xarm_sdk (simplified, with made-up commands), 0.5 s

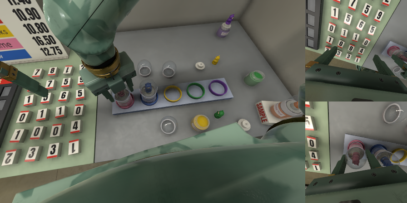R 381 31 882, 0 0 -100, 27 -96 0, 57. L 388 254 963, 1 0 -100, 1 -100 0, 110. Base. Camera 193 -17 1193, 38 -11 -92, -29 -96 0
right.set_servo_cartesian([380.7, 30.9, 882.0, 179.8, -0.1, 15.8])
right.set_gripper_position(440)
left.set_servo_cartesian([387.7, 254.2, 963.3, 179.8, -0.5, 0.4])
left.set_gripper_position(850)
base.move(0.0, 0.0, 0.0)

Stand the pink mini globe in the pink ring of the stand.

right.set_servo_cartesian([381.0, 30.2, 874.3, 179.8, 0.0, -12.0])
right.set_gripper_position(371)
left.set_servo_cartesian([388.6, 254.2, 962.9, 179.8, -0.4, 0.4])
base.move(0.0, -0.1, 0.0)
